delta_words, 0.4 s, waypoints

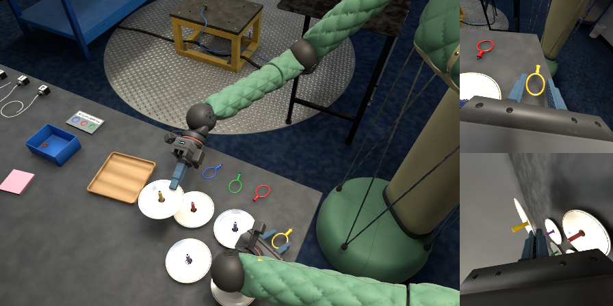R -149 777 522, -32 36 -88, 21 93 30, 3. L 129 848 397, 61 53 59, 69 -1 -72, 39. Camera 887, 0 77 63, 100 0 0

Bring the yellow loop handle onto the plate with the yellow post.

R right 1 away 3 cw 1 close 2 L left 25 up 68 tipnear 4 ccw 7 tipright 7 close 9
